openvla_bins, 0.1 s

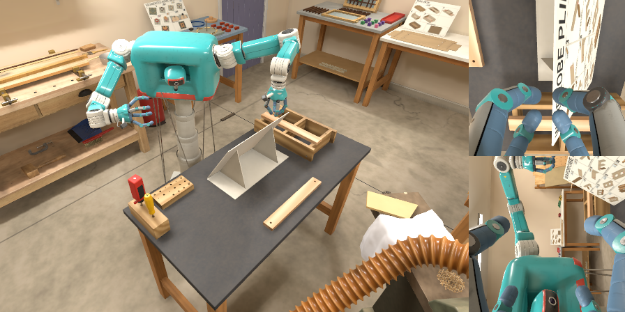R -374 -198 1286, 96 -19 22, -20 9 98, 92, tips 0 -53 123, 53 0 123, 0 53 123, -53 0 123. L 184 -197 1322, 0 76 65, -100 1 -1, 20, tips 0 17 123, 17 0 123, 0 -16 123, -17 0 123. Base. Camera 1033, 1 -76 -65

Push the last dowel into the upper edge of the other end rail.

128 128 128 128 128 128 187 128 128 128 128 128 128 128 128 128 128 128 128 107 133 121 128 128 128 40 128 128 128 128 128 128 128 128 128 128 128 128 128 128 128
